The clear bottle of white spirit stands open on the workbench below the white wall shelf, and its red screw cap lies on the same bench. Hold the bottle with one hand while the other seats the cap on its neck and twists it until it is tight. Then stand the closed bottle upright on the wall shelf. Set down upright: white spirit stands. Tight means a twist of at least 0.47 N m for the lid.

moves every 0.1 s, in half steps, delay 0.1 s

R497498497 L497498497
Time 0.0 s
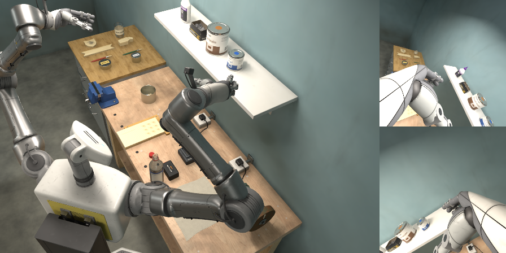C548 R528670461491540591600506508104t509490633i525612635m507613635r489613631e547710362 L412662529593535511520474406104t509510633i525388635m507387635r489387631e319710500

hold
Lr499511501
Lr499545493
Li501500500r500563468
Lr501551444
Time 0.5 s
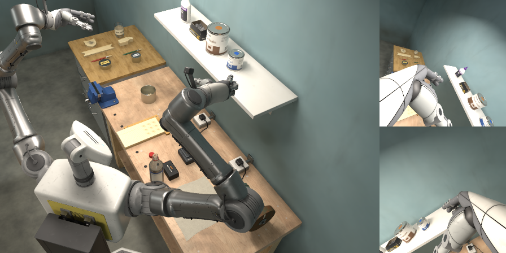C548 R528670461491540591600506507104t509490633i525612635m507613635r489613631e547710362 L412662529593535511521474406104t509510633i525388635m507387635r487421628e319710500

Lr502522451
hold
Lr500500492
Lt500498501i500501500r500500498
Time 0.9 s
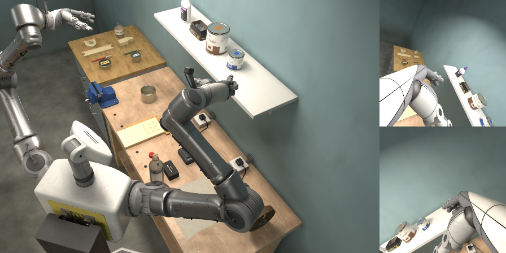C548 R528670461491540591600506507104t509490633i525612635m507613635r489613631e547710362 L412662529593535511521474406104t509510633i526388635m507387635r489457573e319710500

R497500503500498500500t500502500i500499500r500498500 L500506497500502500500t501494501i500504501m500504500
R496504516501494499500t500507502i500496501m500498500 L503516500500506503500t501491501i500507501m500507500
R491512537500486497500t500501500i500499500 L508536506500512506500t502490500i500510500m500510500
R487520561500478497500 L516558510501520510500i500510500m500510500
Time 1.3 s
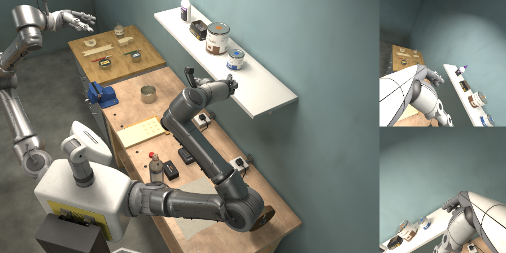C548 R527671463488540591599505511101t509494634i525610636m507612635r489611631e548710363 L413664529593537508518474405094t510503634i526394636m506393635r489457571e319711500

R486528582501470496500i500501500 L521582516501526513500i500509499m500511500
R481534595504464493500 L524596518503532514500t500498499i500509500m500511500
R480538596506462492500 L527604518503534514500t501494500i500510500m500511500
R480542590507462493500 L527604516503536514500t501491500i500505500m500505500
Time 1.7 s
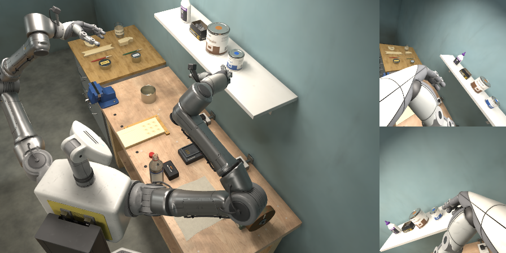C548 R523678481470540587595501532103t509492633i525611635m507611635r489611631e551712368 L418683533589545490501477403073t511497634i526407635m506407635r489457571e316721504

R479546581509462492500 L528604511504536513500t501494500i500499500m501500500
R477550573511462492500 L528606511506536511500t500489500i499506500m500506499r500500499
R479554566513462490500 L527606513507536510500t500499500i500502500m500502500r501500500
R480560559516462490500 L527606513507536510500t500498500i500502500
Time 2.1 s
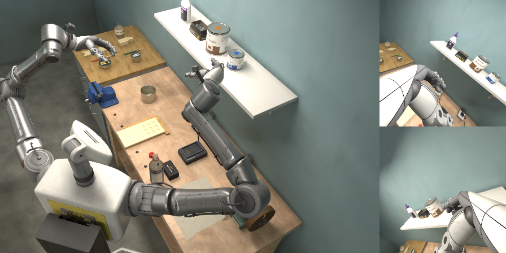C548 R518688499450538578582493557103t509492633i525610636m507611635r489611631e556715374 L424706535579554470478479405056t513486634i525413636m507414635r489457571e315735510

R479566549517464489500 L527606513508536509500
R480572540520466489500 L527606513510536507500r499500500
R479582527520466489500 L527606510511536506500
R479590516521466490500 L527606507514534506500
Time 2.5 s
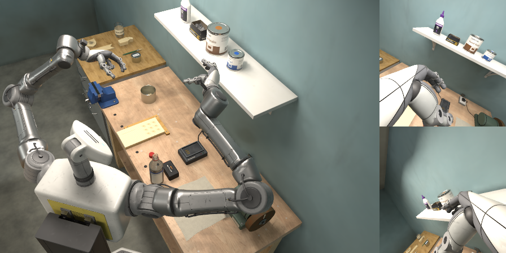C548 R514702509435535567564479574103t509492633i525610636m507611635r489611631e561723379 L430729538565560454454484413057t513486634i525413636m507413635r489457571e318750514

R480590506520470492500 L524600507513532504500e520556514
R482590499516472493500e511528506 L520588506513528504500e518550510
R482590496513474496500e528576523 L516582504513526501500
R476612496508470494500 L517588503516528501500
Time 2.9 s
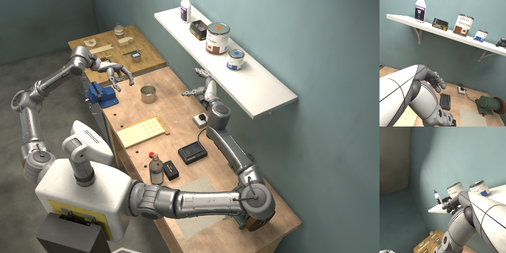C548 R510719512425531558548465581103t509492633i525610636m507611635r489611631e566733381 L435750539552567447436490424057t513486634i525413636m507413635r489457571e322762517

R475616500508468497500 L523602506516530501500
R483614506506472500500 L527606507518532501500
R483612506503474503500 L524608504520530500500
R482610504500474503500 L521606501521530499500
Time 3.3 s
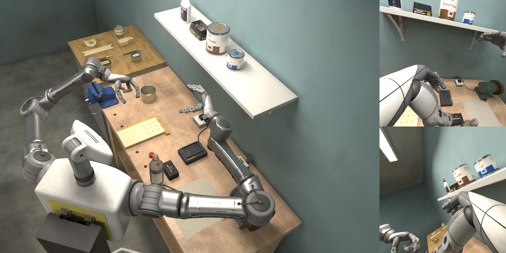C548 R506744512414528542530460587103t509492633i525610636m507611635r489611631e573758388 L439772541539574445420497440057t513486634i525413636m507413635r489457571e327775518

R480612503497476503500 L520606500523528500500
R483612503494478503500 L521606499524526501500
R486612503493480501500 L524606499525524500500
R489612500492482500500 L524606499527522501500
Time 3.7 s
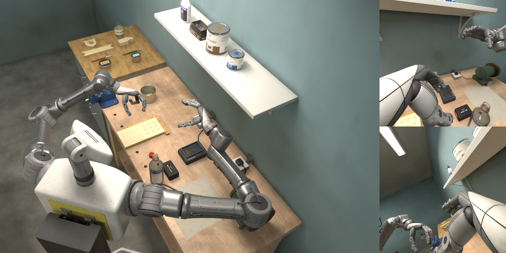C548 R502768513407526526515463591103t509492633i525610636m507611635r489611631e573771393 L444796542528583451410506458057t513486634i525413636m507413635r489457571e333787518

R487612496490484499500e497532528 L524606499528520503500
R489610491487488496500e497528523 L524606496530518504500
R489610486484490493500 L524606496531514509500
R490606479483494489500 L524606496533510510500
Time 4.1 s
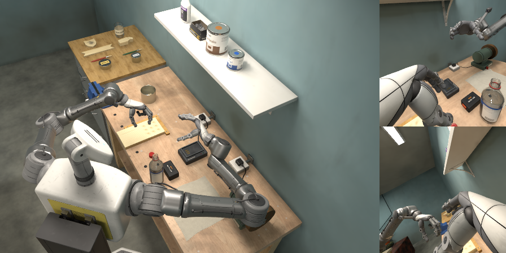C548 R500792512405529514505470595103t509492633i525610636m507611635r489611631e572778398 L450819542519592465404510473057t513486634i525413636m507413635r489457571e338797516

R492606472482498484500 L527604496531508511500
R492604466482502482500 L525606494530506513500
R490604465479504479500 L524606496527506513500
R485600462477506477500 L521608496524504513500
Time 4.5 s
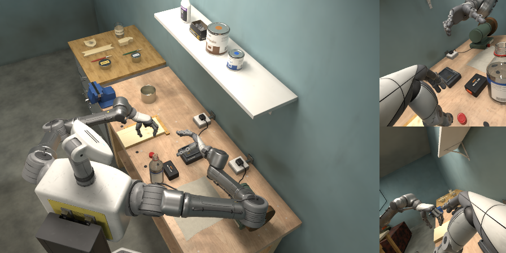C548 R499816506409540509502482598103t509492633i525610636m507611635r489611631e572780397 L455842543509598485402506481057t513486634i525413636m507413635r489457571e344806514

R477596460476508476500 L518608499523500511500
R468586465479508479500 L513600499517500509500
R459572473486508483500 L507586496511500506500
R462550484492504489500 L503562497
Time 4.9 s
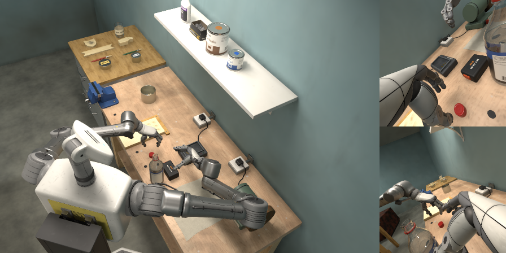C548 R494836498416554506506498600103t509492633i525610636m507611635r489611631e572780397 L459865543501600498401501484057t513486634i525413636m507413635r489457571e351815510

R472526494 L499538499
R484510499 L497516500503498500500
hold
L497498497500500500500
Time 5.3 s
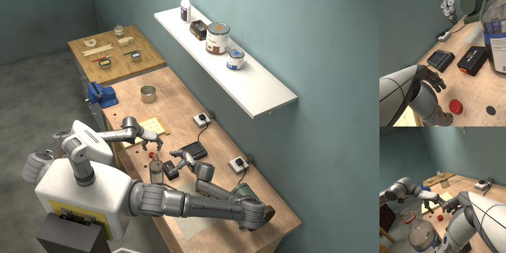C548 R489842497418557506507500600103t509492633i525610636m507611635r489611631e571785398 L459872543500600500402500483057t513486634i525413636m507413635r489457571e353820507

R497496497
hold
L497498500
hold
R496498499
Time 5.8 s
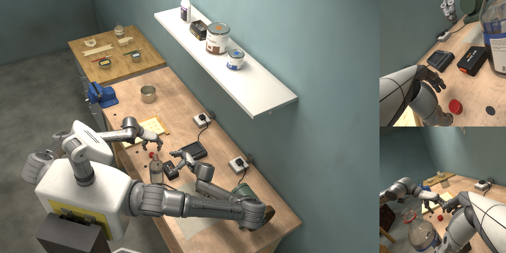C548 R489842497418557506507500600103t509492633i525610636m507611635r489611631e571785398 L459872543500600500401500483057t513486634i525413636m507413635r489457571e353820507

R494498497 L496496499
hold
hold
hold
R492502497 L496504496
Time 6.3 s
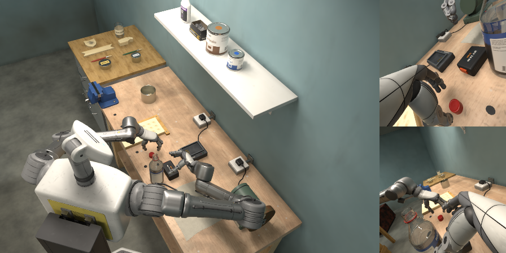C548 R489842497418557506507500600103t509492633i525610636m507611635r489611631e571785398 L459872543500600500401500483057t513486634i525413636m507413635r489457571e352819507

R483508497 L494512494
R469518497 L492528491
R455528497499502499500 L492538491
R442538498 L493542493
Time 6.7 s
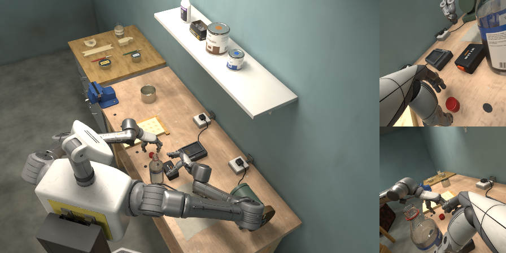C548 R485845497418557506507500600103t509492633i525610636m507611635r489611631e570789399 L458876542500600500401500483057t513486634i525413636m507413635r489457571e352821506

R438542500 L496538496t500498500i500502500m500502500
R442538501 L497530497t500497500i500501500m500501500
R453530501t500503501m500498500r500498500 L499518499t501489499i500505499m500505499r500500498
R467520501t501505501i500497500m500495500r500495500 Lt500498500i500503500m500503500r501500500
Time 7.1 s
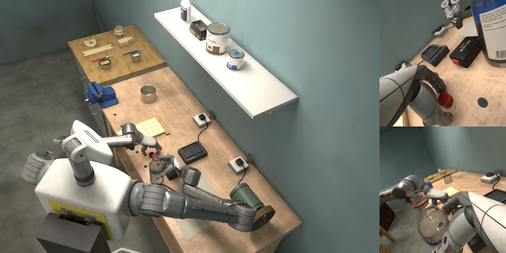C548 R473854497418557506508501600103t509492633i525610636m507611635r489611631e566802402 L458884541500600500401500483053t513484634i525414636m507414635r489457571e353824504

R479512499t501506500m500495500r500495500 L497500500t500497500i500505500m500505500
R489504497i500497500m500495500r500495500 Lt500497500i500504500m500504500r500500501
Rt500503500i500496500m500495500r500495500 Li500505500m500505500
Rt501505500m500495500r500495500 Lt501497500i500505500m500504500
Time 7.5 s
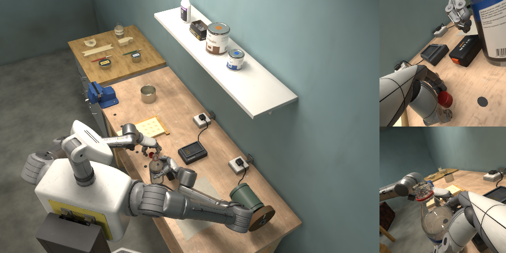C548 R469856497418557506508500600091t510498634i525606636m506604635r489605631e563808404 L458885542500600500401500483042t514478634i525420635m507420635r489457571e353825503

Ri500497500m500495500r500495500 Lt500497500i500504500m500504500
Rt501504500i500497500m500495500r500495500 Lt500497500i500505500m500504500
Rt501504500i500497500m500495500r500495500 Lt501497500i500505500m500504500
Rt501504500i500497500m500495500r500495500 Lt501497500i500505500m500504500
